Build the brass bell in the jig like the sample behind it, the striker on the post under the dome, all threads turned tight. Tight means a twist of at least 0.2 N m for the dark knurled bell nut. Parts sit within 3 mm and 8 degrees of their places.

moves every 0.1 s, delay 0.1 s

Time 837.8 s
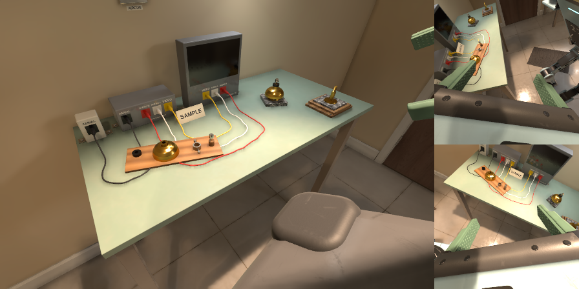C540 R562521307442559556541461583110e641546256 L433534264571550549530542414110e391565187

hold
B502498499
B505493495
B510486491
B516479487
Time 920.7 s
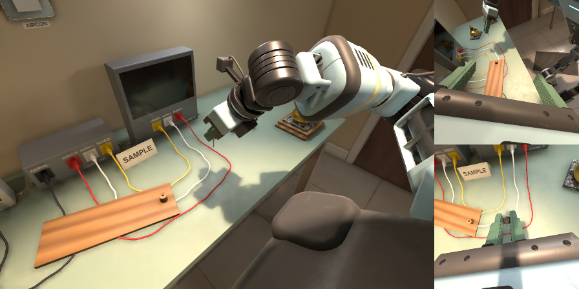C540 R501571344457580541569500572014e600544330 L432536264571550549530542414110e391566186

R552500537501518499500
R552500537501518500500
R552500536500519500500e526492475
R552500536500519499500e520497479
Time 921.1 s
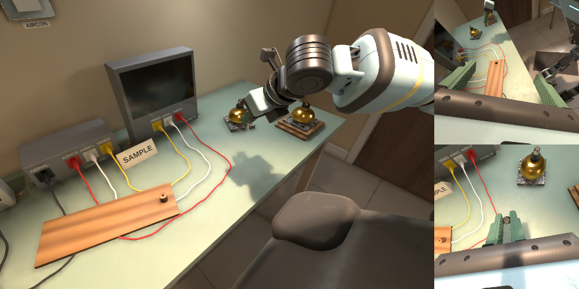C540 R525571360470580552587500550014e616538317 L432536264571550549530542414110e391566186

R552500536500519499500
R552500536500518500500
R553500536501518500500
R552500535500518499500
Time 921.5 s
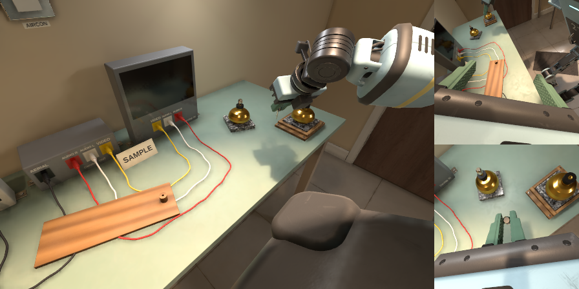C540 R548571376486580558597500524014e623536309 L432536264571550549530541414110e391566186

R552500535500519500500e503498495
R547500531501517500500e501501498
R542500527501515499500e500501500
R529499519500510499500e499501502
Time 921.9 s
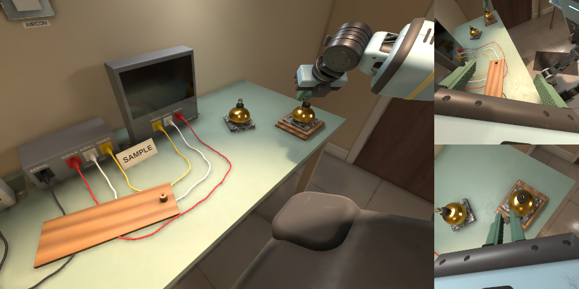C540 R570570390502580560600500497014e626534305 L432536264571550549530541414110e391566186

R514499510500505500500
R505500504
hold
hold
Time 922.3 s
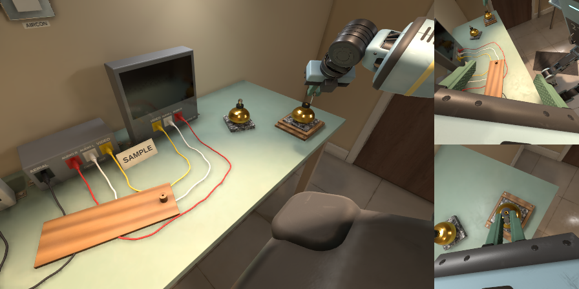C540 R579571396508580559599500487014e625535306 L432536264571550549530542414110e391566186

hold
R499500503e498507503
R499500508
R498500513
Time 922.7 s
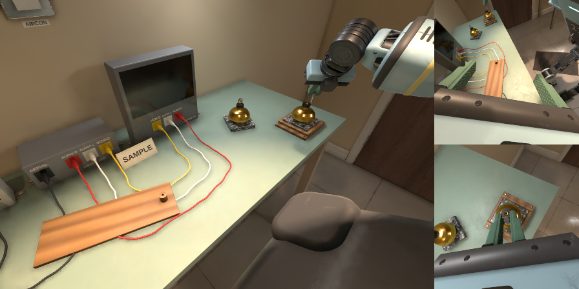C540 R579570397508580559599500487014e625535306 L432535264571550549530541414110e391565186

R499499514
R499501509
R500502504
R500505501
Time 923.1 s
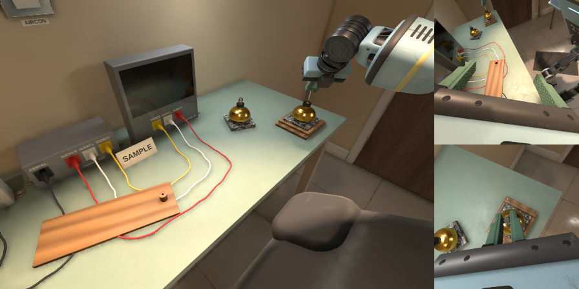C540 R579570401508580559599500487014e623536310 L433535264571550549530542414110e391565187

R500507500
R500508500
R500507500
R500505499
